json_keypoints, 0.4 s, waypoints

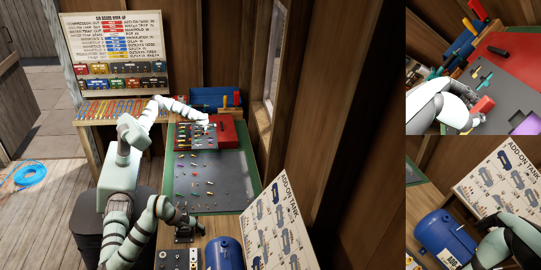R 387 -398 360, 0 0 -100, 100 0 0, 81, tips 13 -10 103, 18 89 104, 3 90 105. L 494 534 137, 0 0 -100, -3 -100 0, 8, tips 13 -29 104, 21 -50 106, 5 -50 105. Base. Camera 420 -1111 1359, 3 80 -60, 100 -6 -2
{"right": {"points": [387.1, -398.0, 479.9, 336.7, -397.8, 359.9, 437.3, -397.8, 359.9], "thumb": [12.7, -10.4, 103.3], "index": [17.8, 89.0, 104.3], "middle": [3.4, 89.7, 105.3]}, "left": {"points": [493.5, 534.4, 256.8, 493.5, 519.7, 136.9, 494.2, 548.1, 136.7], "thumb": [13.3, -29.1, 104.2], "index": [21.0, -50.0, 105.8], "middle": [5.1, -50.3, 104.6]}, "base": [0.0, 0.0, 0.000]}

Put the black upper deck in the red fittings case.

{"right": {"points": [386.8, -398.1, 480.0, 336.4, -397.8, 360.0, 437.0, -397.9, 360.0], "thumb": [12.6, -10.3, 103.3]}, "left": {"points": [401.7, 651.5, 256.3, 401.0, 641.7, 136.3, 401.6, 661.7, 136.3], "thumb": [16.6, -50.1, 95.3], "index": [18.5, -38.9, 101.7], "middle": [4.6, -40.0, 99.4]}, "base": [0.1, -0.1, 0.000]}
